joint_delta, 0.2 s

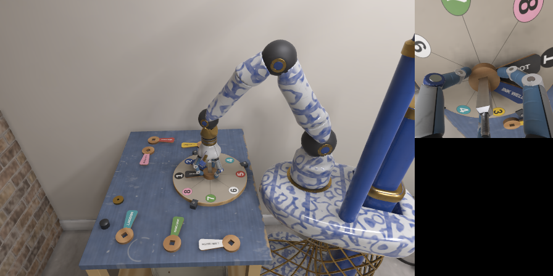R joints -23 25 -19 122 14 36 22, 439 43 40, -1 0 -100, 88 -47 0, 54, tips 0 -34 146, 29 18 146, -32 18 146. Torso joints 523. Base. Camera 174 814 784, 27 -77 -58, -95 -32 -2

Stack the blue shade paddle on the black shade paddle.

R494483495500489515504502t500499500i501500500m500500500 B500500500
